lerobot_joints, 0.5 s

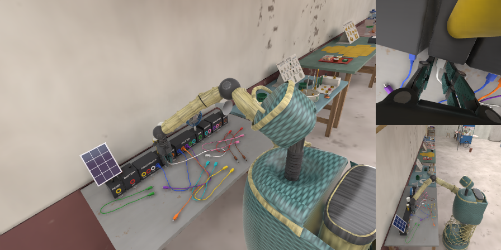R joints 117 11 46 84 -54 -60 52, 824 20 54, 0 -1 -100, 0 -100 1, 29. Torso joints 547. Base. Camera -154 532 976, 68 -51 -52, -66 -74 -14
{"j1.pos": 117.4, "j2.pos": 10.8, "j3.pos": 45.7, "j4.pos": 83.8, "j5.pos": -54.0, "j6.pos": -60.2, "j7.pos": 51.9, "grip.pos": 26, "t1.pos": 547.5, "forward.pos": 0.0, "left.pos": 0.0, "turn_left.pos": 0.0}

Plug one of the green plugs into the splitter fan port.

{"j1.pos": 121.2, "j2.pos": 7.7, "j3.pos": 45.1, "j4.pos": 84.9, "j5.pos": -49.5, "j6.pos": -60.0, "j7.pos": 66.9, "grip.pos": 26, "t1.pos": 546.8, "forward.pos": 0.2, "left.pos": 0.0, "turn_left.pos": 0.0}
